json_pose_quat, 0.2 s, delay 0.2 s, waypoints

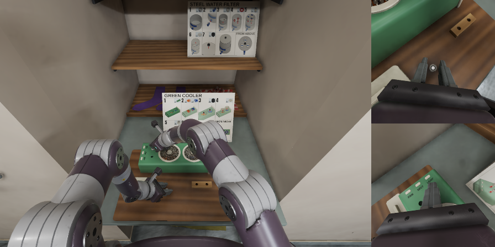R 578 173 125, 34 60 -72, 87 -49 0, 0. L 387 88 36, 39 -50 -77, -79 -62 0, 30. Base. Camera 26 1 812, 72 0 -69, 0 -100 0
{"right": {"position": [0.578, 0.173, 0.125], "rotation": [0.185, -0.802, -0.467, -0.322], "gripper": 0.000}, "left": {"position": [0.387, 0.088, 0.036], "rotation": [0.148, 0.846, -0.412, 0.305], "gripper": 0.030}, "base": [0.000, 0.000, 0.000]}

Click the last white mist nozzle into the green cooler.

{"right": {"rotation": [0.183, -0.804, -0.466, -0.319]}, "left": {"rotation": [0.147, 0.845, -0.416, 0.303], "gripper": 0.000}}
